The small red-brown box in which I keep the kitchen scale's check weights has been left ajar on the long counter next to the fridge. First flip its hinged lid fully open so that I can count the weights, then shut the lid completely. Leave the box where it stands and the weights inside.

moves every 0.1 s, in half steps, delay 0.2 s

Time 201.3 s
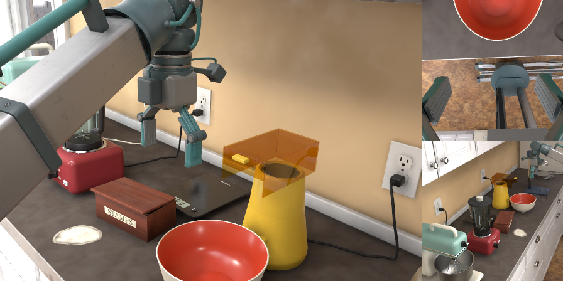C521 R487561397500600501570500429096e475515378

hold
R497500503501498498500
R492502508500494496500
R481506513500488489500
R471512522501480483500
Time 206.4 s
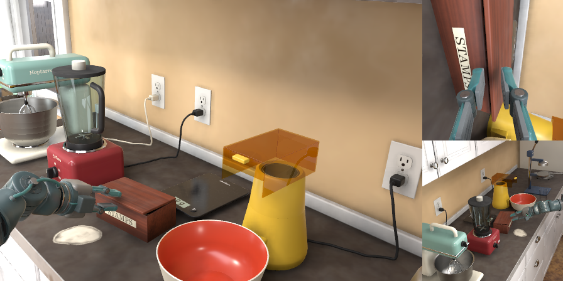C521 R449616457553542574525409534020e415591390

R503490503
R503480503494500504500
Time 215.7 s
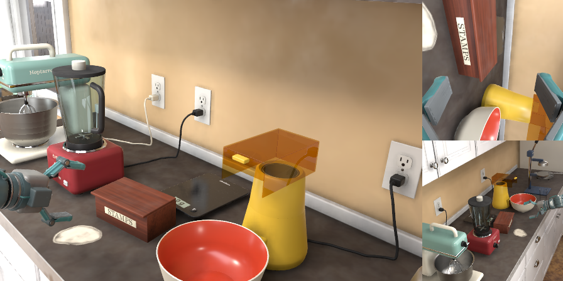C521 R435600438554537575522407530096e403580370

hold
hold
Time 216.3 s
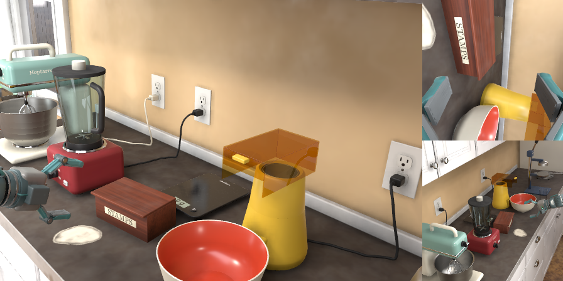C521 R434599437554537575522407530096e402580369

hold
hold
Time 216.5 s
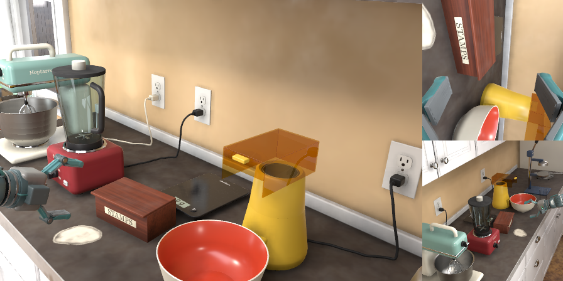C521 R434599437554537575522407530096e402580369

hold
hold
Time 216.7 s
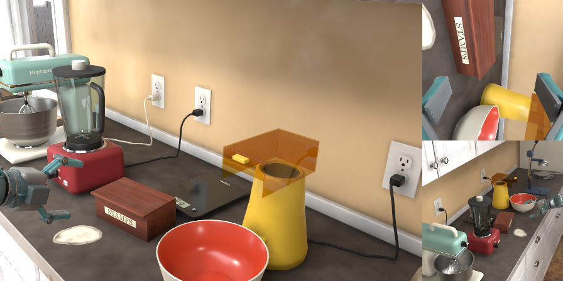C521 R434599437554537575522407530096e402580369

done
